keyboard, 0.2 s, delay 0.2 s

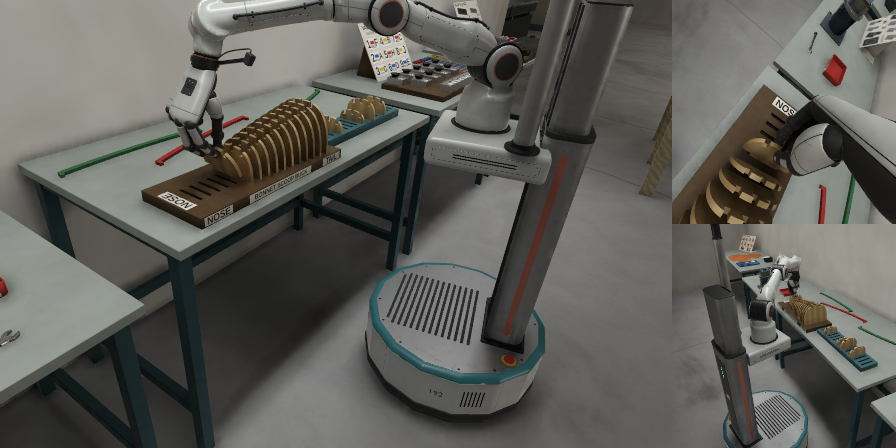R -285 448 1098, 17 92 35, -55 38 -75, 3, tips 21 55 176, 34 78 178, 8 79 178, -14 60 79, -31 59 72. Base. Camera 1381, 3 51 86, 100 -6 0

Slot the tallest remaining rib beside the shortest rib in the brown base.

> d1 s1 x3
